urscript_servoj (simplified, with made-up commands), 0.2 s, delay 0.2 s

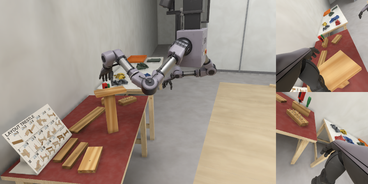R joints -34 25 123 0 -54 36, 309 -380 123, 0 0 -100, 97 -26 0, 75, tips 15 1 124, 25 92 126, 5 92 125, -15 92 122, -37 90 108. L joints 24 53 112 76 -93 -18, 489 405 400, -3 4 -100, -71 70 5, 96, tips 15 31 111, 29 -128 108, 5 -126 112, -18 -126 109, -44 -119 89. Torso joints 578. Base. Camera -263 1494 801, 42 -84 -34, -90 -42 -6
right: servoj([-0.5992, 0.4410, 2.1382, -0.0052, -0.9445, 0.6267])
right: rq_move(55)
right: set_thumb([0.015, 0.001, 0.124])
right: set_index([0.025, 0.092, 0.126])
right: set_middle([0.005, 0.092, 0.125])
right: set_ring([-0.015, 0.092, 0.122])
right: set_little([-0.037, 0.090, 0.108])
left: servoj([0.4137, 0.9240, 1.9565, 1.3287, -1.6300, -0.3218])
left: rq_move(0)
left: set_thumb([0.015, 0.031, 0.111])
left: set_index([0.029, -0.128, 0.108])
left: set_middle([0.005, -0.126, 0.112])
left: set_ring([-0.018, -0.126, 0.109])
left: set_little([-0.044, -0.119, 0.089])
set_torso([0.578])
set_base([0.000, 0.000, 0.0000])

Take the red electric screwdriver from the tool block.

right: rq_move(67)
right: set_thumb([0.015, 0.004, 0.125])
right: set_index([0.024, 0.089, 0.126])
right: set_middle([0.005, 0.090, 0.125])
right: set_ring([-0.015, 0.091, 0.122])
right: set_little([-0.037, 0.088, 0.109])
left: servoj([0.4197, 0.9245, 1.9552, 1.3321, -1.6355, -0.3194])
left: set_thumb([0.015, 0.032, 0.110])
left: set_index([0.028, -0.125, 0.111])
left: set_ring([-0.018, -0.125, 0.108])
left: set_little([-0.044, -0.119, 0.090])
set_base([0.000, 0.000, -0.0001])
